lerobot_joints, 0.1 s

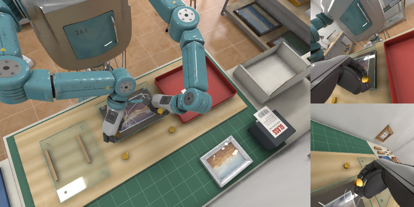R joints 102 12 -108 90 68 -100 136, 526 -100 64, 0 0 -100, 54 -84 0, 20, tips 15 28 124, 24 65 125, 6 62 126. L joints 92 9 -92 39 122 -98 -112, 530 89 65, 0 0 -100, 80 60 0, 19, tips 15 -29 125, 24 -64 126, 7 -63 126. Torso joints 288. Base. Camera 770 -130 768, -35 28 -89, 51 86 6
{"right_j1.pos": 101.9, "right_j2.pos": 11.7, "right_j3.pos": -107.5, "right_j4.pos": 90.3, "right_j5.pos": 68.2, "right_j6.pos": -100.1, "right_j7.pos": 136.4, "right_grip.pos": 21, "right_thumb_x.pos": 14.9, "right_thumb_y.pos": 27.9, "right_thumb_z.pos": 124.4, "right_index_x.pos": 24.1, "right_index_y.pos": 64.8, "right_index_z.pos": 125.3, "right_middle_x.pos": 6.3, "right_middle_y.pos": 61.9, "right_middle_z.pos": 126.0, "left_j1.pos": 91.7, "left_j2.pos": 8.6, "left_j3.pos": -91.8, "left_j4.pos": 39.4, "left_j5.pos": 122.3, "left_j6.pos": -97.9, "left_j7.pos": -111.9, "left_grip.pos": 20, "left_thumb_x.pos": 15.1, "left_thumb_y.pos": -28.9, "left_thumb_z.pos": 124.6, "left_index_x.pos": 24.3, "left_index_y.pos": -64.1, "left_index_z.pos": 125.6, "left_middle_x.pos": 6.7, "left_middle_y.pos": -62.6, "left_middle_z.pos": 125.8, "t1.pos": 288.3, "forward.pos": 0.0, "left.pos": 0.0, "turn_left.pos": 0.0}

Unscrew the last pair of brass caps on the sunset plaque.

{"right_j1.pos": 101.9, "right_j2.pos": 11.6, "right_j3.pos": -107.5, "right_j4.pos": 90.3, "right_j5.pos": 68.2, "right_j6.pos": -100.2, "right_j7.pos": 136.4, "right_grip.pos": 4, "right_thumb_x.pos": 15.9, "right_thumb_y.pos": 37.9, "right_thumb_z.pos": 121.4, "right_index_x.pos": 23.1, "right_index_y.pos": 56.8, "right_index_z.pos": 123.3, "right_middle_x.pos": 6.3, "right_middle_y.pos": 57.9, "right_middle_z.pos": 123.0, "left_j1.pos": 91.7, "left_j2.pos": 8.9, "left_j3.pos": -91.8, "left_j4.pos": 39.7, "left_j5.pos": 122.3, "left_j6.pos": -97.8, "left_j7.pos": -111.8, "left_grip.pos": 2, "left_thumb_x.pos": 17.1, "left_thumb_y.pos": -45.9, "left_thumb_z.pos": 118.6, "left_index_x.pos": 22.3, "left_index_y.pos": -56.1, "left_index_z.pos": 122.6, "left_middle_x.pos": 5.7, "left_middle_y.pos": -53.6, "left_middle_z.pos": 121.8, "t1.pos": 288.3, "forward.pos": -0.1, "left.pos": 0.2, "turn_left.pos": 0.0}
